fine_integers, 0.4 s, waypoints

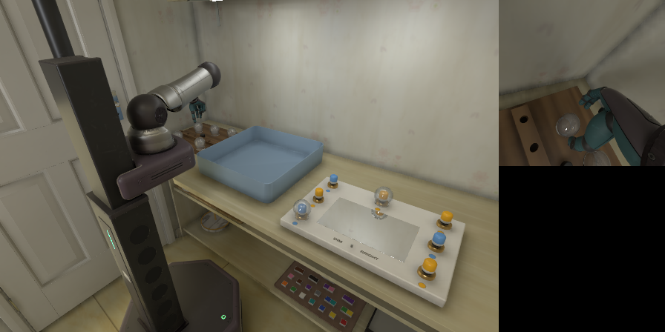R 591 491 94, 0 0 -100, 82 57 0, 66, tips 15 6 124, 24 87 126, 6 87 125, -10 40 66, -22 39 59. Base. Camera -306 -753 606, 63 60 -49, 66 -75 -5
59063,49059,9392,-14629,-27795,40,6645,1494,576,12403,2397,8740,12551,615,8703,12508,-983,4001,6604,-2155,3876,5942,0,0,0

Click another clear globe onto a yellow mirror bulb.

58944,48968,5035,-14628,-27800,41,6628,1500,563,12403,2394,8776,12538,608,8682,12502,-988,3995,6596,-2131,3871,5946,-3,-4,-1
